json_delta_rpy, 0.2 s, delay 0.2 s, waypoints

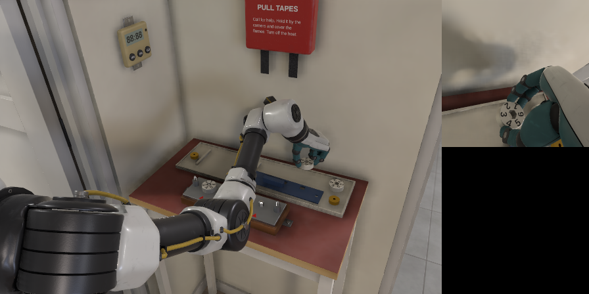R 628 -484 929, 13 7 -99, 49 -87 0, 33, tips 15 22 124, 24 70 125, 6 70 125, -10 40 58, -21 40 53. Base. Camera -214 -405 1525, 82 16 -54, 15 -99 -6

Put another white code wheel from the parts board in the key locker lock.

{"arm": {"position": {"x": -49.1, "y": 37.3, "z": 25.6}, "rotation": {"roll": 0.3, "pitch": -0.2, "yaw": 31.6}, "grip": 0.19, "thumb": {"thumb_x": 2.2, "thumb_y": 23.4, "thumb_z": -5.9}, "index": {"index_x": -1.2, "index_y": -11.5, "index_z": -2.1}, "middle": {"middle_x": -0.2, "middle_y": -11.7, "middle_z": -3.9}, "ring": {"ring_x": -0.1, "ring_y": 0.3, "ring_z": -0.6}, "little": {"little_x": 0.7, "little_y": -0.8, "little_z": 0.8}}, "base": {"forward": 0.0, "left": -0.1, "turn_left": 0.0}}
